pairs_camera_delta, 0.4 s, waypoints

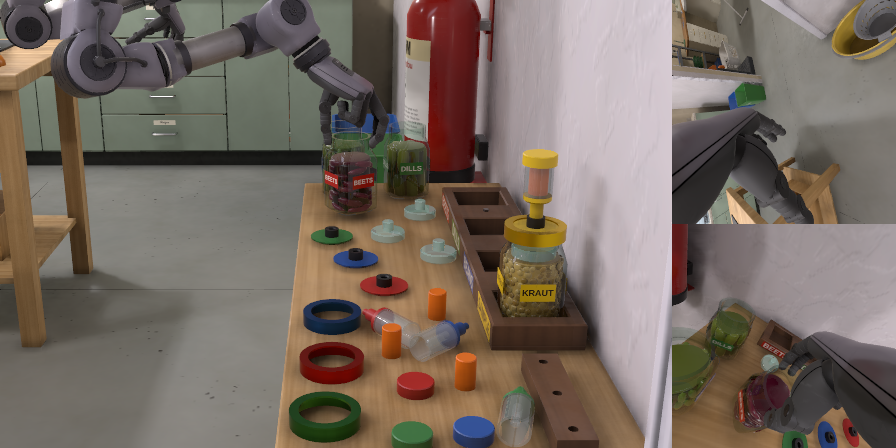R 24 -143 1555, 0 94 33, 99 5 -13, 58, tips 15 11 125, 24 83 125, 5 84 125, -11 40 58, -27 38 54. L -430 -408 2183, -65 63 42, -64 -15 -76, 96, tips 15 12 123, 26 -105 124, 5 -106 125, -16 -106 122, -40 -102 103. Base. Camera 507, 0 -95 -33

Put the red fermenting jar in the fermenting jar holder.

R: position x=+78 y=-43 z=-21 rotation rx=+0.0 ry=+12.0 rz=+4.2 grip=-15 thumb thumb_x=+3 thumb_y=+36 thumb_z=-8 index index_x=-2 index_y=-21 index_z=-3 middle middle_x=+0 middle_y=-19 middle_z=-5 ring ring_x=+0 ring_y=+1 ring_z=-1 little little_x=+0 little_y=+2 little_z=-3 | L: position x=+1 y=+0 z=+0 rotation rx=+0.0 ry=+0.0 rz=-0.1 | base forward=+0 left=+0 turn_left=+0.0
